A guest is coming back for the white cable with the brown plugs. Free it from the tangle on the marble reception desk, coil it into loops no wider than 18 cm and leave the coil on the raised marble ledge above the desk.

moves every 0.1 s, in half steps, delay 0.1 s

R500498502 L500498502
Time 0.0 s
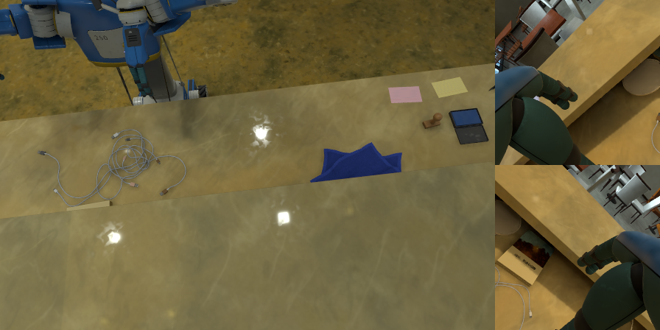C569 R319697381500600500511500401096t515488623i521606624m504606625e251690437 L428687386500600500489500599096t515512623i521394624m504394625e476684459

B499503499
B497512495
B495525489
B493537485
B491547481
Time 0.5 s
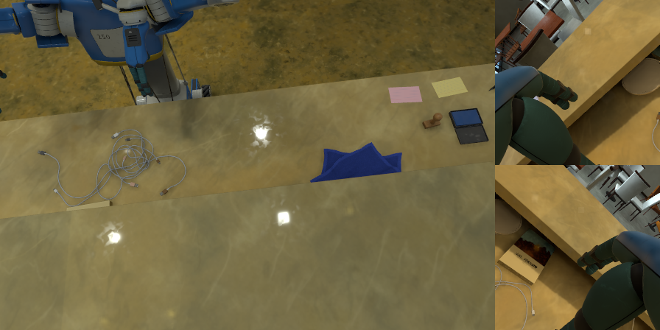C569 R322697384501600500508500400096t515488623i521606624m504606625e259690443 L431686387501600500492500600096t515512623i521394624m504394625e484684459

B489555478
B488559475
B488562474
R496498502 L496496502 B488561474
B488559475
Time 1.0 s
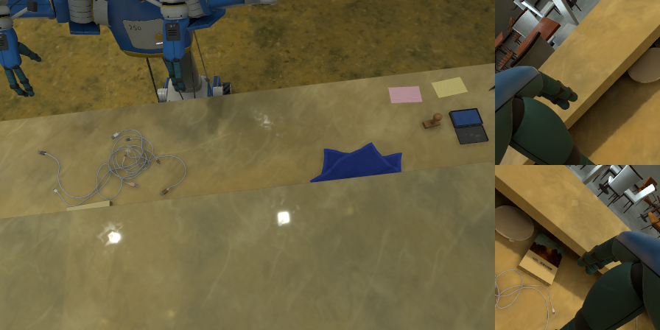C569 R346697398500600500499500400096t515488623i521606624m504606625e285690462 L455687390500600500501500600096t515512623i521394624m504394625e511684457

B489553478
B491546481
B493537484
B495526489
B497514494
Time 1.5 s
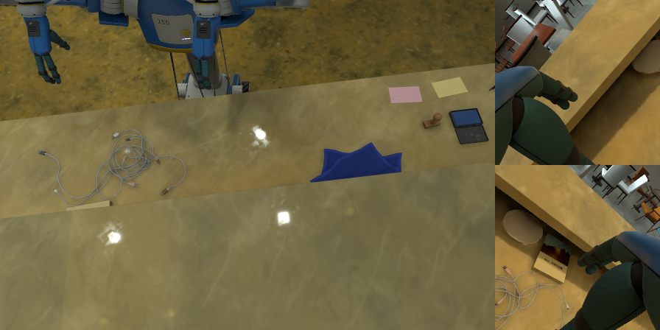C569 R362696406499600500492500400096t515488623i521606624m504606625e305690474 L471687391499600500508500600096t515512623i521394624m504394625e529684453

hold
hold
hold
hold
hold
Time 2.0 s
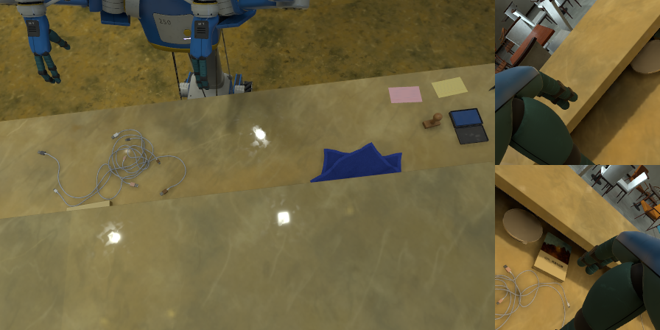C569 R360697406501600500491500400096t515488623i521606624m504606625e305691475 L468686391501600500509500600096t515512623i521394624m504394625e530683453

hold
hold
hold
hold
hold
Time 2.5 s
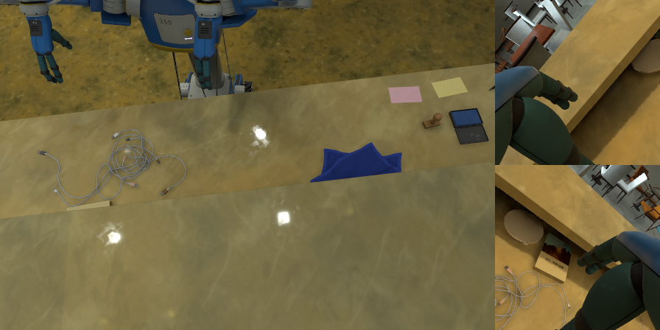C569 R361697406500600500492500400096t515488623i521606624m504606625e306690475 L470687391500600500508500600096t515512623i521394624m504394625e531684453

hold
Li499500500m500507500
Li497500500m500533494
Li495500500m501556473
Li495500500m502551457
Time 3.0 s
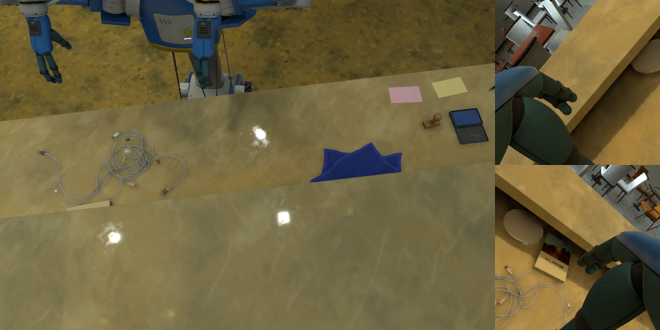C569 R361697406500600500492500400096t515488623i521606624m504606625e306690475 L469687391500600500508500600086t515512623i518395624m504428618e530684453

Lm503529460
hold
Lm500503492
Lm500501494
hold
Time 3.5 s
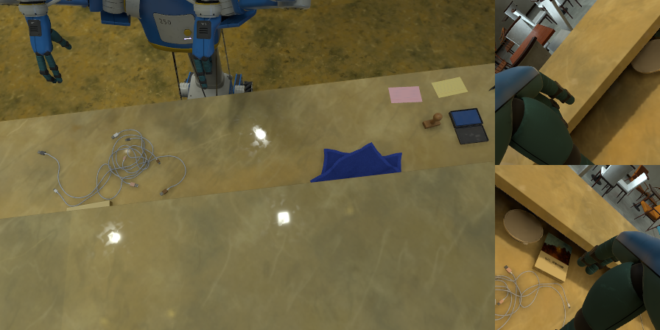C569 R361697406500600500492500400096t515488623i521606624m504606625e306690475 L469687391500600500508500600071t515512623i515395624m506457577e530684453

hold
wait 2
Ri499500500m500490500
Ri497500500m500466493
Ri495500500m501445471
Ri495500500m502450457
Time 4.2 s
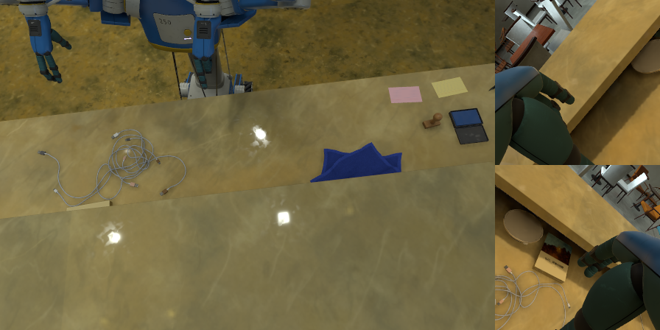C569 R361697406500600500492500400091t515488623i519606624m504583622e306690475 L469687391500600500508500600072t515512623i515395624m506457574e530684453

Rm502472461
hold
Rm500497491
Rm500500494
hold
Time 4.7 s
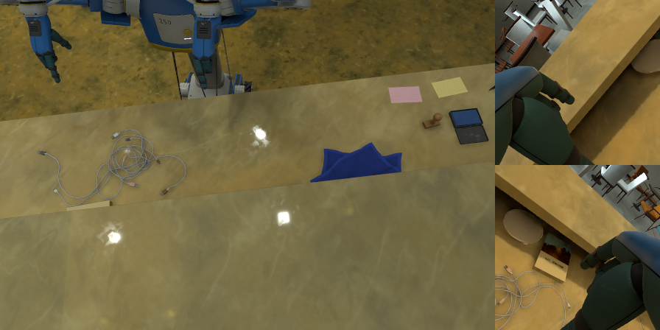C569 R361697406500600500492500400071t515488623i515605624m506543578e306690475 L469687391500600500508500600072t515512623i515395624m506457574e530684453

hold
hold
R502498502
R506500502500500496500
R514502500502500490500
R524506498502500482500
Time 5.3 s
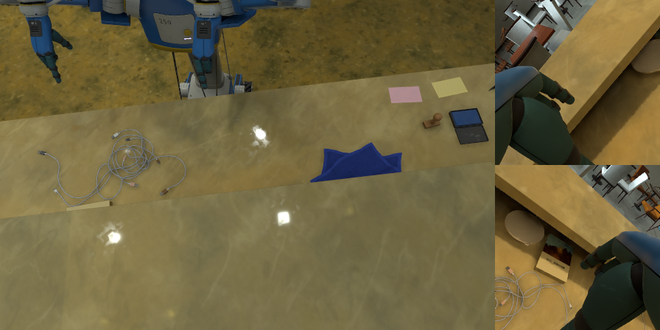C569 R363697406504600501492501400072t515488623i515605624m506544574e306691474 L469687391500600500508500600072t515512623i515395624m506457574e530684453

R536510497504500474500
R548514497507500464500
R560514497511502454500
R568510499515506446500
R574502501521508436500
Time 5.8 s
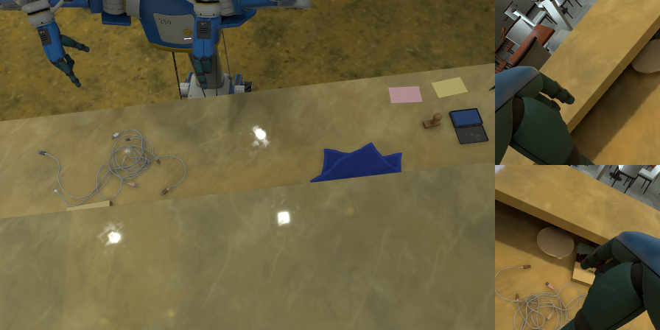C569 R378701405538592509492513401072t515488623i515605624m506544574e305695472 L469687391500600500508500600072t515512623i515395624m506457574e530684453

R578494503527510429500
R578484503536514421500
R572470501544518413500
R562454495554522407500
R544440487566526401500
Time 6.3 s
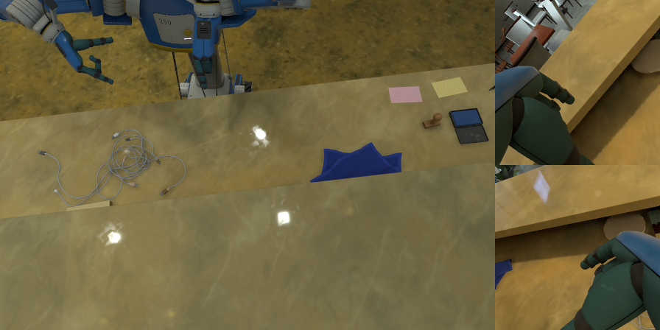C569 R400693405591534522502551414072t515488623i515605624m506544574e303703469 L469687391500600500508500600072t515512623i515395624m506457574e530684453

R523430472576526397500
R495428456584528394500
R467434437596528390500e488560494
R436450419604526388500
R406476400610524382500
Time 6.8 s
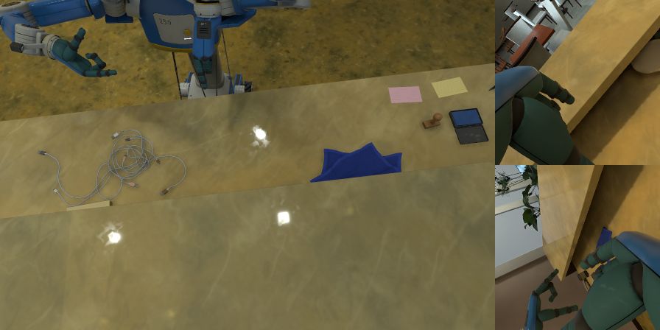C569 R395672389575437482556576467072t515488623i515605624m506544574e299717468 L469687391500600500508500600072t515512623i515395624m506457574e530684453

R380508390614524378500
R364550387616522376500
R354592395616522374500
R352634411616524370500
R359672433615528368500e489564528
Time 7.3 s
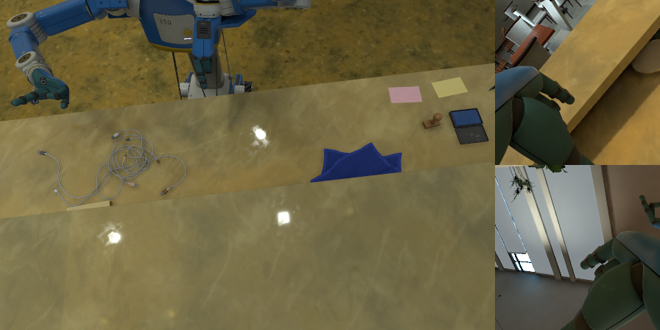C569 R355692357490468406599489493072t515488623i515605624m506544574e296733472 L469687391500600500508500600072t515512623i515395624m506457574e530684453

R375698462608532370500e491560530
R392710490602538376500e496556526
R418702508596542394500e502554514
R448668515585534424500e510544494
R476634514577520455500e519534472
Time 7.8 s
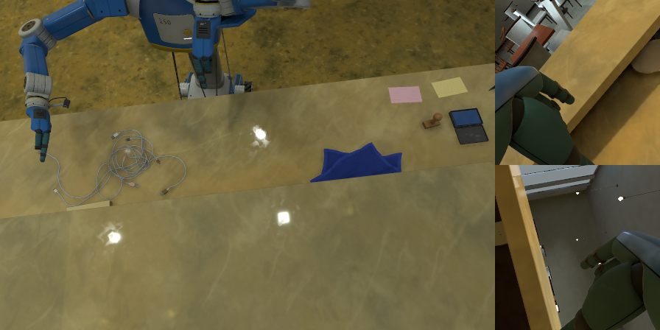C569 R329748355482572433542445428072t515488623i515605624m506544574e295748477 L469687391500600500508500600072t515512623i515395624m506457574e531684453

R502598510568500483500e525520452
R522566510560480501500e531508439
R534542517552464509500e531496441
R542524523544456509500e531492445
R545510529536452507500e529486449
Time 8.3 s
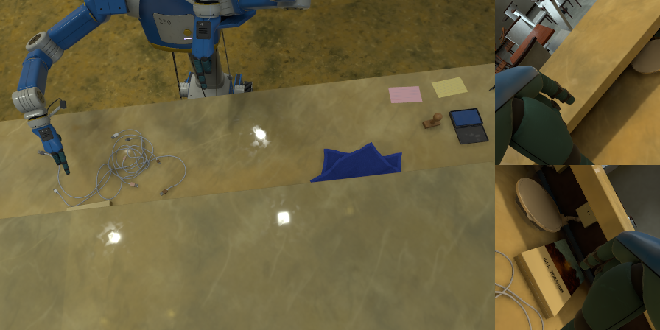C569 R334767360490597478556487419072t515488623i515605624m506544574e303750464 L469687391500600500508500600072t515512623i515395624m506457574e531684453

R547500531530448505500
R543492531524448502500
R541486531520450498500
R538482527516454496500
R532480525512458496500
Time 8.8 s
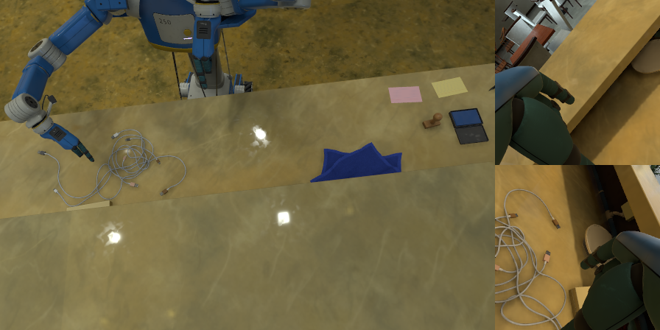C569 R346766368495600496588502452072t515488623i515605624m506544574e310746454 L469687391500600500508500600072t515512623i515395624m506457574e531684453

R528480523508464496500e516484478
R522482520506470494500e512484482
R514484516504478496500
R510488510502486498500
R506492506500492498500
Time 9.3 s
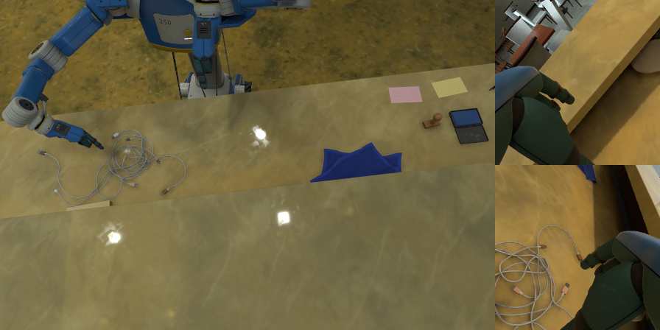C569 R351762373499600500597500476072t515488623i515605624m506544574e313743450 L469687391500600500508500600072t515512623i515395624m506457574e530684453

hold
hold
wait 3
R502496504
R502494504
hold
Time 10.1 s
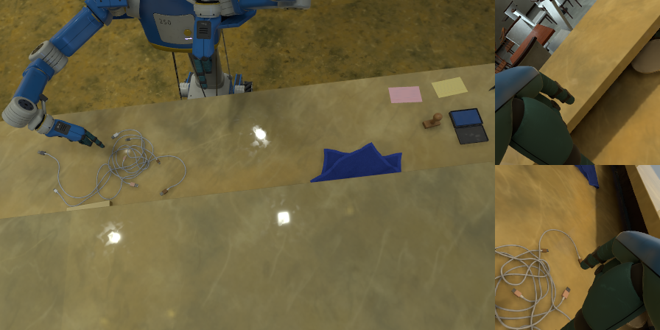C569 R352762373500600500597500477072t515488623i515605624m506544574e313743450 L469687391500600500508500600072t515512623i515395624m506457574e530684453

hold
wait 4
R502498502t500502501i500496501 L500502500t500498501i500504501
R502502500t500512502i500483499 L500510498500498500500t500488502i500517499
R502508498t500512501i500483498 L492524492500496500500i500517498
R500514496t500513501i500486493 L482538486500494500500t500487501i500514493
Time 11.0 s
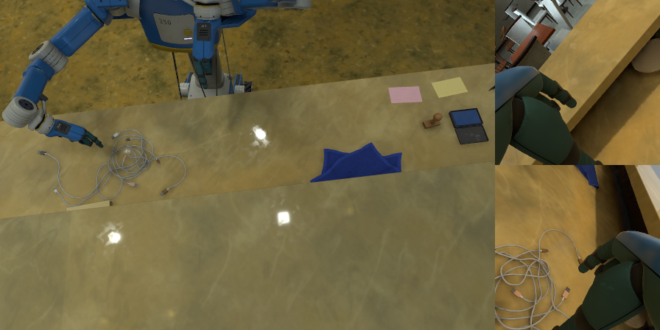C569 R352763373500600500597500477057t515495624i515590624m506544574e313743449 L469689390500600500507500600056t515505624i515410624m506457574e531685453

R500522492t500508500i501487484 L470558477500494500500t500492500i501513484
R502530490i501489486 L465572471500492500500i501511486
R502536488t500501497i501491490 L459582467500490500500t500499497i501509490
R502538486t500504493i501491497 L457584467498488500500t500495493i501509497e481516468
R502540484t500510486i500495500 L457588467498488500500t500490485i500505499e479516468
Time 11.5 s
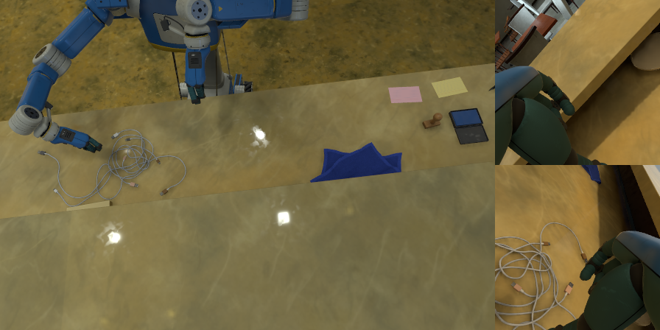C569 R352772369500600500597500477038t516505623i517573607m506544574e315747448 L459709381500600500498500600038t516495623i517427607m506457574e527689446

R502540486t500511483i500495500 L459586467500488502500t500489483i500505500
R500540486t501510487i501496500 L457588467500488502500t500490488i500504501
R502540486t501509494 L457588465500490500500t501491494
R502538486t501511498i500498500 L459588465500490500500t501490498i500502500
R502538488t500504499i500495498m500500499 L459586465498488500500t501498499i501503498
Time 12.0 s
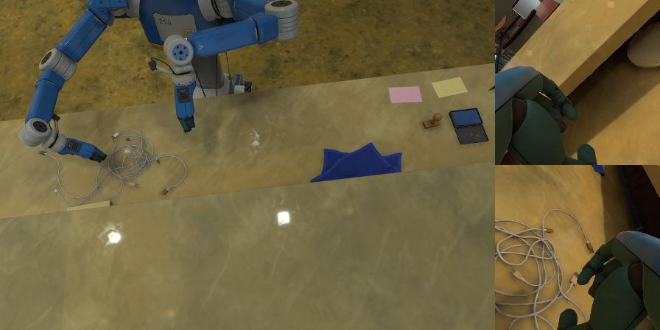C569 R353783365500600500597500477018t517522607i518567608m506544574e319751446 L447734371500600501488499599018t516478606i517433608m506457574e519695435

R502536492500500502500t500501500i500499500m500500501 L459586467498488500500t501493498i502510496m500500498e453528459
R502534496t501501500m500500501 L457586467498488500500t501498500i500499500m500499500e451530461
R502534500t501503500i500502501m500500501 L457586467498488500500i499497501e447536461
R500534502t500505499i500496499m500500499 L457588465500490500500t500499501e443542461
R500532502t501511496i502489495m500500497 L459586465500490502500e445546465
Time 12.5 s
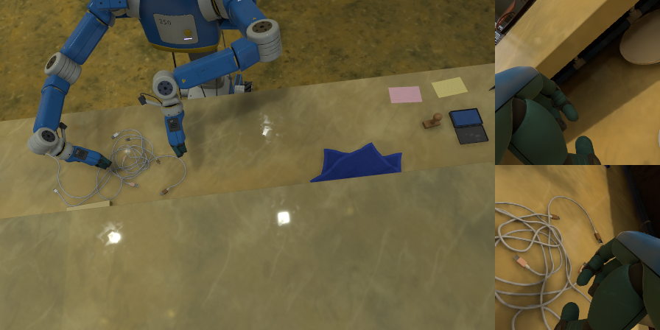C569 R353794363500600500597500477013t517527606i518566607m506544574e321755446 L436758362501600500477500597014t517474606i517434607m506456574e505704424

R502528502t500501500i500501500m501500500 L459586467498488502500e439548467
R502520502t500498501m500500501 L459586467498488500500
R502512504 L459584467498490500500
R500506504 L465580469498492500500
L466576473
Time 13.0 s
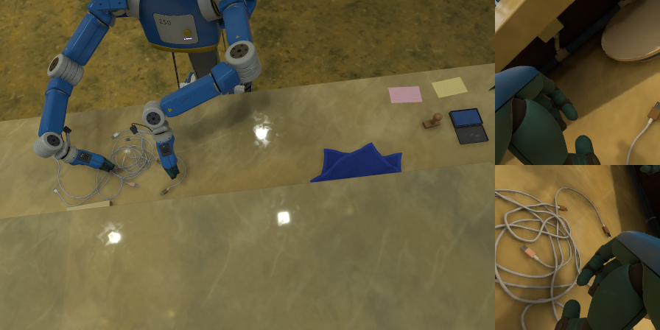C569 R353799363500600500597500477012t517528606i518566607m506544574e321757446 L424782352501600500468500595013t517472606i517433607m506456574e489718417

R502496502 L472568477500498502500
L476562482500498502500e454536495
L482550486e460528497
L486534490e474530500
L494520494498500500500e482524498
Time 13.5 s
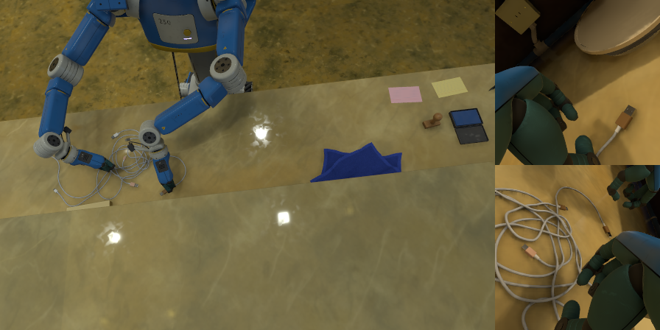C569 R352800363500600500597500477012t517527606i518566607m506544574e322757446 L418797347500600501466499594013t517472606i517433607m506456574e478728415

L498510498e488512500
hold
L502498502
hold
hold
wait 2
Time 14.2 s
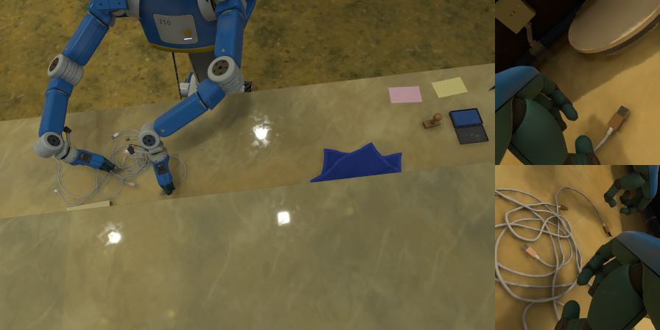C569 R353799363500600500597500477012t517527606i518566607m506544574e321757446 L417799346500600500466500594013t517472606i517433607m506456574e477729415

L504496504
R504496502 L506494504
hold
hold
hold
R502504502 L502504502
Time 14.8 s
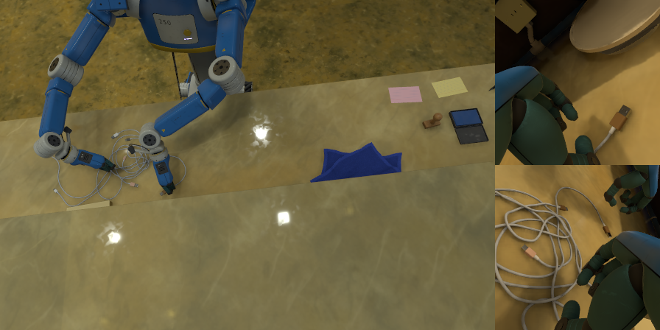C569 R353799363500600500597500477012t517527606i518566607m506544574e322757446 L418799346500600500466500594013t517472606i517433607m506456574e478729415

R502512502 L504514502500498500500
R502522504 L508524504500496500500
R504528504 L510530502500496500500
R504532504500500498500 L508534502500496502500
R504532504 L506532502
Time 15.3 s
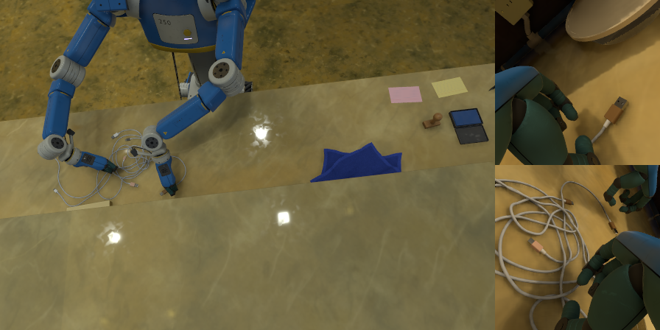C569 R353806364500600500597500477012t517527606i518566607m506544574e323760447 L419806347500600500463500593013t517472606i517433607m506456574e477733415

R502528502 L504530504
R502522502 L502524502
R502516502 L502516502
R502510504 L502510502
R500504504 L502504502
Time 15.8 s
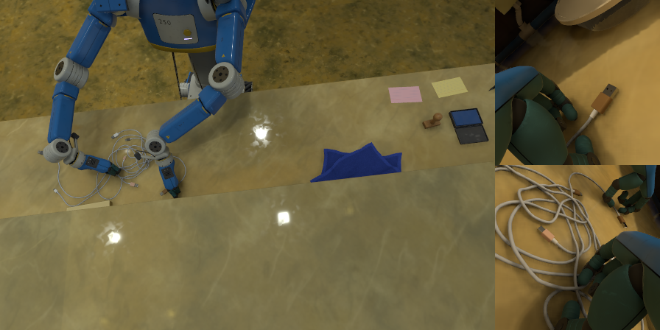C569 R353812364501600500597499477012t517527606i518566607m506544574e324763447 L419812347500600500463500593013t517472606i517433607m506456574e477737416

Ri499500501 Li500500501
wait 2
Rt500505501i500496501 Lt500495500i500504501
hold
Ri501495500 Li500504500
R500506502i501495500 Li500505500
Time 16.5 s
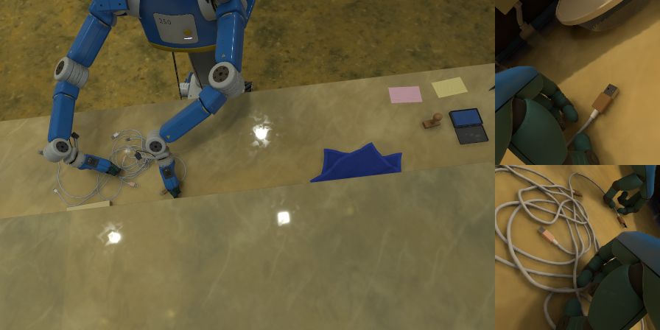C569 R353812364501600500597499477007t517531607i518564608m506544574e324763447 L419812347499600500463500593007t517468606i518437607m506456574e477737416

Ri501495500
Rt500498500i500495500 Lt500503501i500504501
Rt500497500 Lt500504500i500504501
Ri500495500 Li500504501
Li500505500
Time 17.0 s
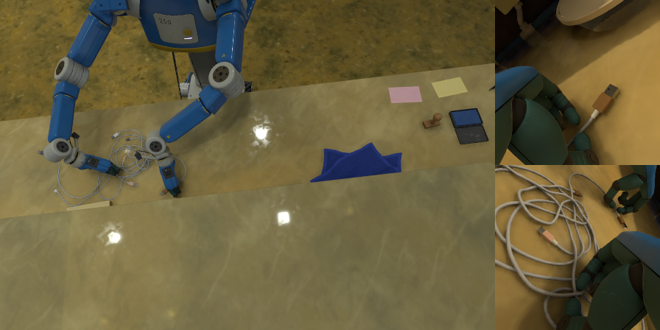C569 R354812364501600500597499477006t517530606i518559607m506544574e324763447 L420812346499600499463500593007t517470606i518442608m506456574e477737416

Ri500496500 Li500505500
Ri501495500 Li500505500
Li500504500
Ri500496500 Lt500499500i500501500
Ri500496500 Lt501495499i501503499m500500498
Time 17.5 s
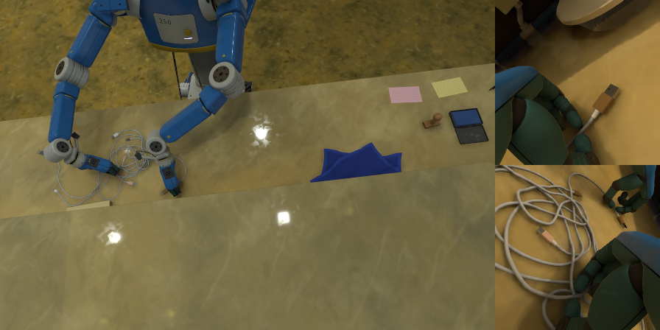C569 R354812364501600500597499477004t517529606i519554607m506544574e324763447 L420812346499600500463500593005t517471606i519447607m506456574e477737416

Ri500496500 Lt501492497i501505497m500500497
Ri501496500 Lt501491497i501507497m500500497
Ri501496500 Lt501493497i501506497m500500497
Ri500496499 Lt500494498i501505498m500500497
Rt501501500i499500500 Lt500494498i501506498m500500497
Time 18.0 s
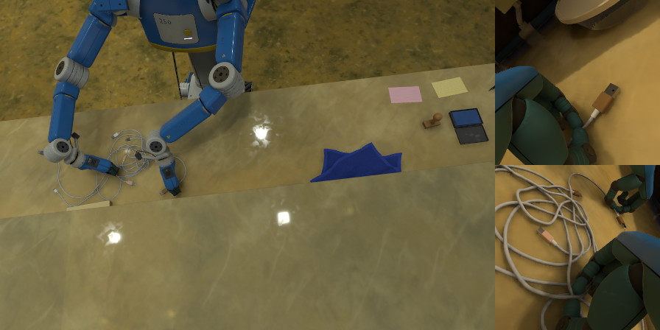C569 R354812364501600500597499477003t517529606i520550607m506543574e324763447 L420812347499600500463500593000t518464605i520450605m507456570e477737416

Rt501505498i500497498m500500499 Lt501493498m500500497
Rt501508497i501495497m500500497 Lt500493497i500507497m500500497
Rt501509497i502493496 Lt501492497i501508496m500500497
Rt501507497i502493496m500500497 Lm500500497
Rt501507497i502492496m500500497 Lt500491496m500500497
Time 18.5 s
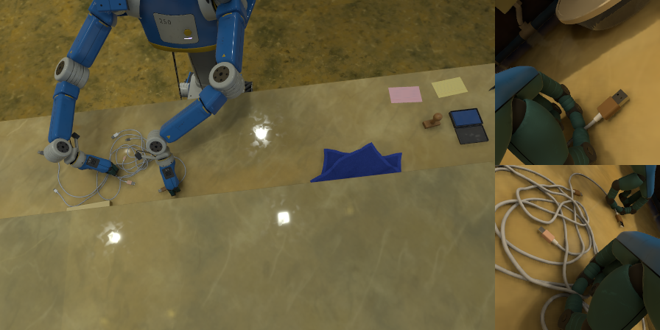C569 R354812364501600500597499477000t518535605i520549606m506544571e324763447 L419812347499600500463500593000t518464606i520451607m507456565e477737416

Rm500500497 Lm500499498
Rm500500497
Rt501507497i502491495m500500497 Li502508495
Rm500500497
Rm500500497
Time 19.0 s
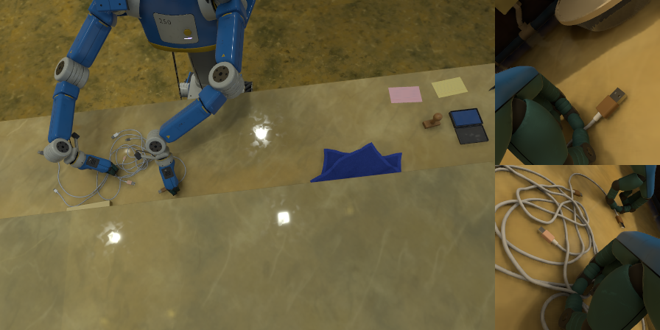C569 R354812364501600500597499477000t518535606i520549607m506544566e324763447 L419812347499600500463500593000t518464606i520451607m507455563e477737416

Rm500500497
Rm500501498
Rm500501498
L502502502
L502498502
L502494500
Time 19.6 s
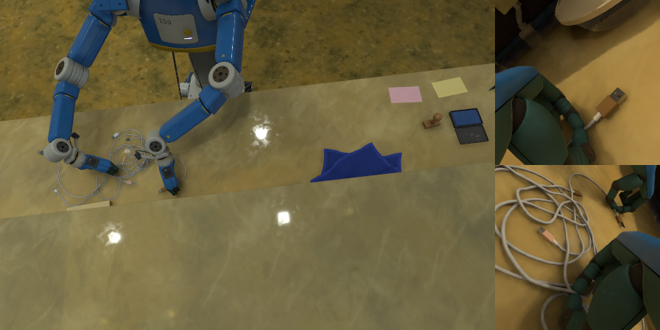C569 R354812364501600500597499477000t518535606i520549607m506545563e324763447 L419812347499600500463500593000t518464606i520451607m507455563e477737416

L502486500500498500500
L502476500e502482500
Re500494498 L506472504502496502500
L512472504504492504500
L510478504506492504500
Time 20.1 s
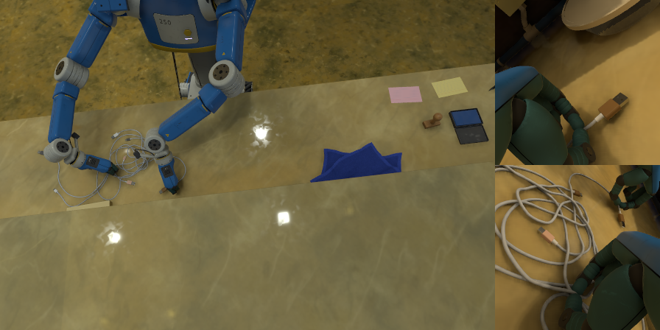C569 R354812364501600500597499477000t518535606i520549607m506545563e324762447 L420807347498600501461499592000t518464606i520451607m507455563e478733415

R498504502500500502500
hold
hold
hold
hold
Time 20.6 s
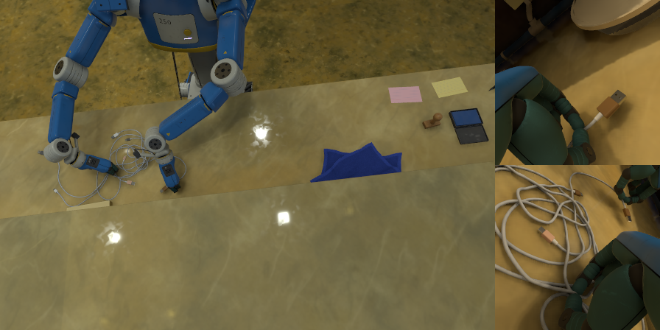C569 R354812364500600500597499477000t518535606i520549607m506545563e324762447 L421806348497600503459496591000t518464606i520451607m507455563e479732415

L500500500
hold
L500500500
hold
hold
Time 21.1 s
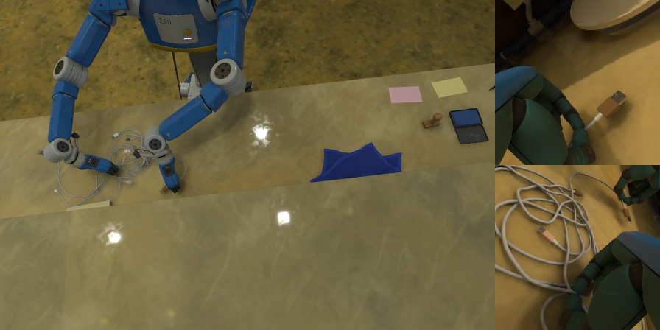C569 R354812364500600500597499477000t518535606i520549607m506545563e324762447 L421806347497600503459496591000t518464606i520451607m507455563e478733415

L514488506504490506500
L526478512508478514500
L534478515512474516500
L536484517514472514500
L540488517516472514500
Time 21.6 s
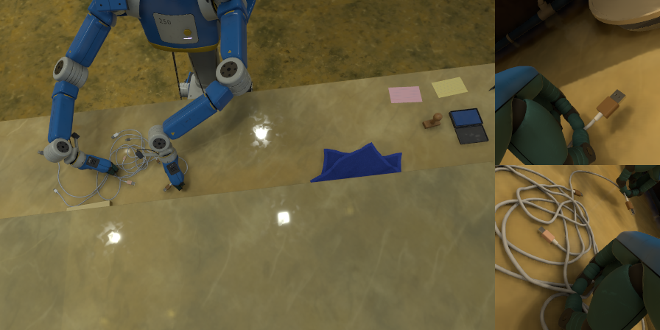C569 R354812364500600500597499477000t518535606i520549607m506545563e324762447 L426802350487599508446486583000t518464606i520451607m507455563e486731416

L540488519516472514500
L544486521518470512500
L546484521518470510500
L546484521516470510500
L550484523516470508500e536492507
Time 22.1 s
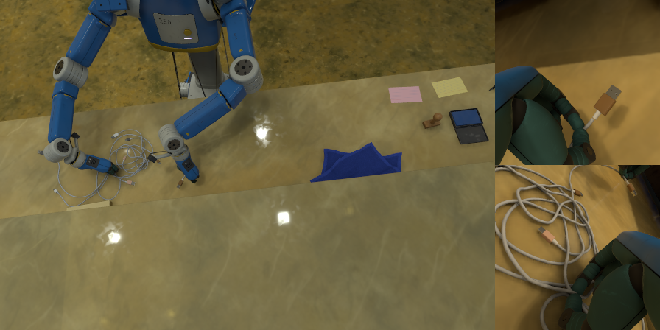C569 R354812364500600500597499477000t518535606i520549607m506545563e324762447 L437799356472595516429468562000t518464606i520451607m507455563e497731417

L552486525518470508500e538490509
L556486525516468506500
L559488527516468504500
L561488527514468504500
L563490527514466502500
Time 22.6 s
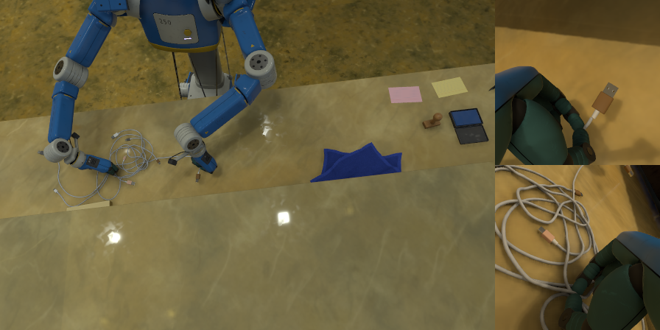C569 R354812364500600500597499477000t518535606i520549607m506545563e324762447 L451795362460590520417456534000t518464606i520451607m507455563e509729421

L567492529512466500500
L569492529512466500500
L573494529510466500500
L573494529508466498500
L573492531508466498500e545488529
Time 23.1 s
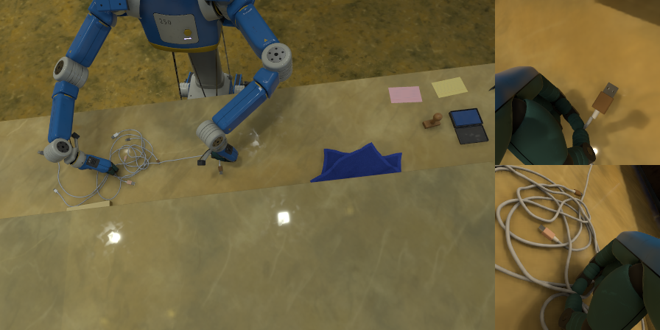C569 R354812364500600500597500477000t518535606i520549607m506545563e324762447 L469794370454588514412453501000t518464606i520451607m507455563e523728428

L573492531508466496500e543482533
L575492531506464496500
L575492533504464496500
L575490531502466496500
L579492534502468494500
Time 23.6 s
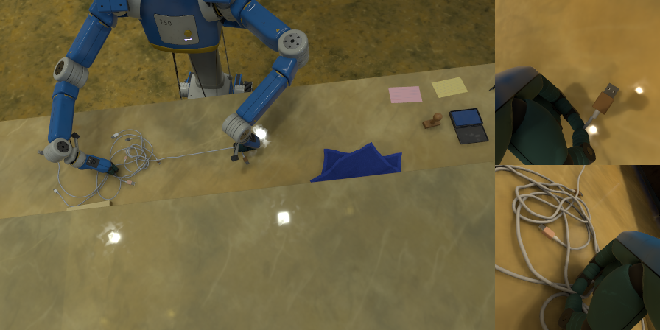C569 R354812364500600500597500477000t518535606i520549607m506545563e323762447 L490792378453588503415456470000t518464606i520451607m507455563e536724439

L581492536502472496500
L583492536502474496500
L587492536500476496500
L589492538500478498500
L587490538498480498500
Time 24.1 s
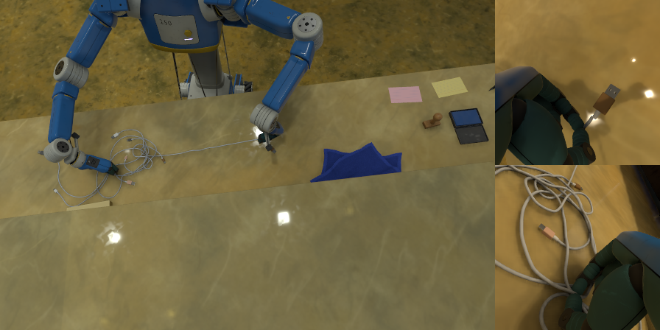C569 R354812364500600500597500477000t518535606i520549607m506545563e323762447 L513791387457590492424459449000t518464606i520451607m507455563e547720454

L587490538498478496500e529476559
L589490538496478496500e525474556
L589490538496476496500t501490495
L587488540494476496500
L585484538494476496500
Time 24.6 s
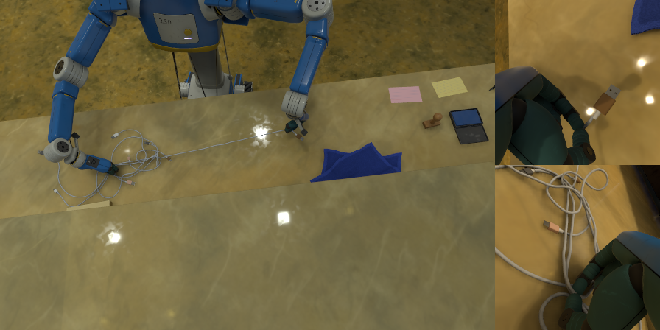C569 R354812364500600500597500477000t518535606i520549607m506545563e324762447 L537789397462591481435459436000t518464606i520451607m507455563e554714470

L585480540494476496500
L585476538492474496500
L583474538492474494500
L583472540490474494500
L583472540490474494500
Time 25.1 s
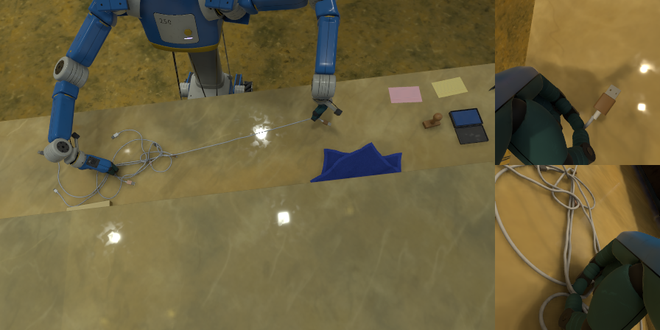C569 R354812364500600500597500477000t518535606i520549607m506545563e324762447 L561784406472590466450456425000t518464606i520451607m507455563e556708485

L583472540490474494500
L581472540490474494500
L581472540490474494500
L581472538490474492500
L581472538490474492500i502509494
